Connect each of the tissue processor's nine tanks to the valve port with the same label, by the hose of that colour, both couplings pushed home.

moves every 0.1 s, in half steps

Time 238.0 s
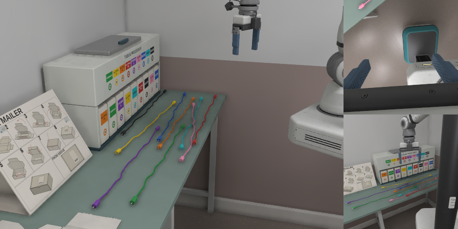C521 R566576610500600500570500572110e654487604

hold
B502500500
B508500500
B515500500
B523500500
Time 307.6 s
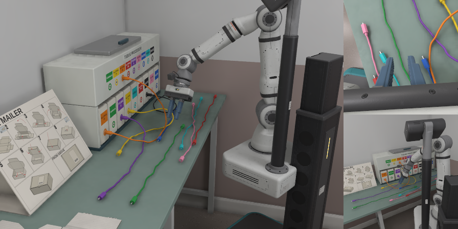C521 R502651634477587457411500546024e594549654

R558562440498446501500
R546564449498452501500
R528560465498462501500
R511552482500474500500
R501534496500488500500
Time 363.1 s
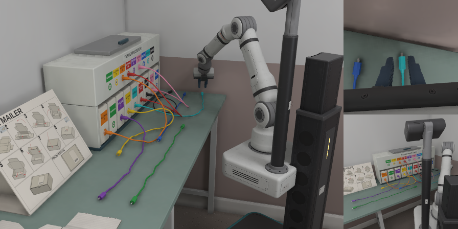C521 R544667804499587549600500501024e580566704

hold
R500502500500502500500
R499520498502506499500
R501538496502508499500
R500546494502506499500
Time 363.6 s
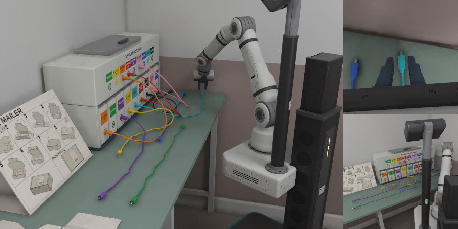C521 R544671804501587550600500498024e578567705

R501540496500504500500
R499530498
R500520500
R500510500
hold
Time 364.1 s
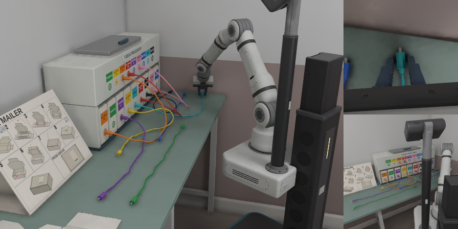C521 R544678803502587550600500496024e577570708

hold
R500500500500500500476
hold
hold
hold
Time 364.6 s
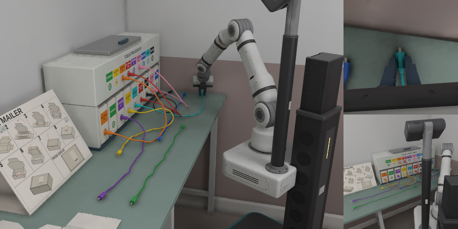C521 R544678803502587550600500496014e577570708

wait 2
R498484494500498500500
R496466487500494500500
R490442476500484500500
R480430467500472500500
R462418456500462500500
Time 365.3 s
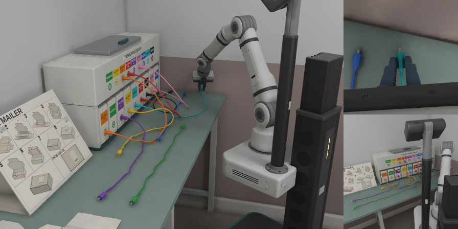C521 R542668799496586550600500507014e580564701

R446414446500456500500
R433416440500452500500
R425422439500450500500
R421426440500450500500
R418428439500450500500
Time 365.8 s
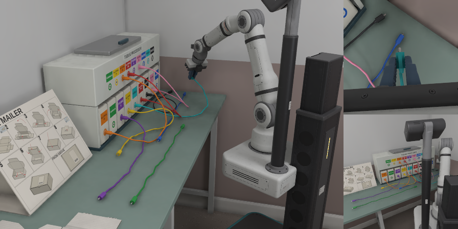C521 R525647785477586545589500546014e584557686

R420428438500450500500
R420428438498450501500
R419428441498450501500
R417430441500450500500
R409436450500450500500
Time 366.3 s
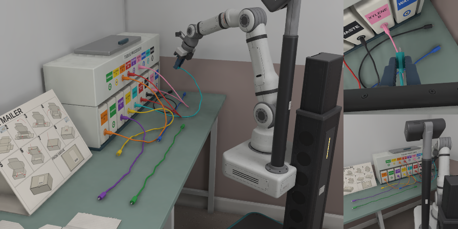C521 R504629769460586531561500580014e584555680

R401448464501452502500
R402468484501456502500
R411484500500464500500
R432496510498476501500
R451502512501486502500
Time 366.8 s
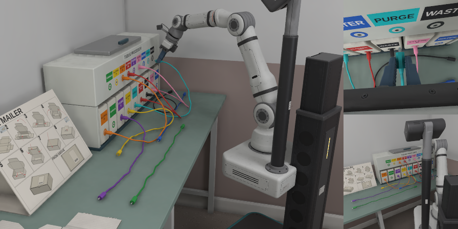C521 R481621765452586515530500595014e573561688

R475502506501494502500
hold
hold
R503498501
hold
hold
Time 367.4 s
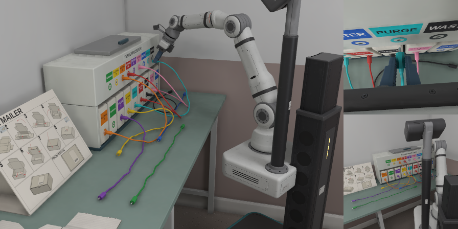C521 R478621766451586514527500596014e570562690

R494500502
R486500503
R484500503
R489500504
R489500504
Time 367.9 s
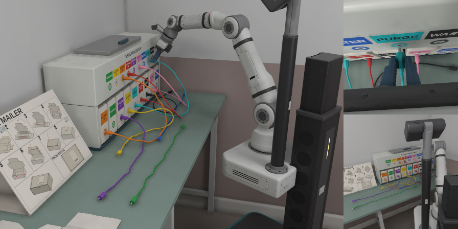C521 R475621767451586514527500596014e569563691

R487500504
R484500503
R483500506501500502500
R479502507
R475502508
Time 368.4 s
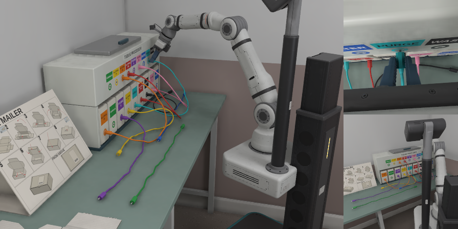C521 R473621768452587514527500596014e566565693

R470502510502502506500
R468502511
R473502509
hold
hold
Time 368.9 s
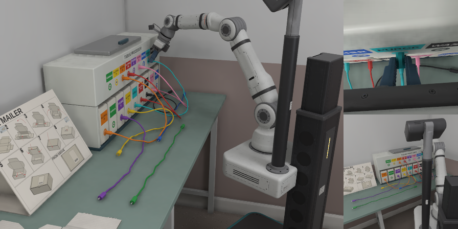C521 R472621768452587513527500596014e565566694

R485502505
R497502503504500505500
R503500501
R504500501501500502500
hold
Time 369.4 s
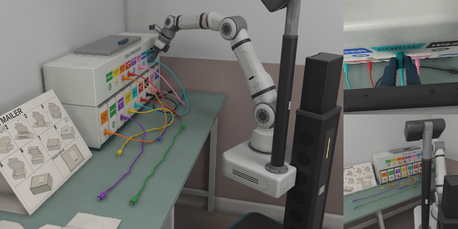C521 R472622768451586514527500596014e567565693

hold
R504500501500500500520
hold
hold
hold
hold
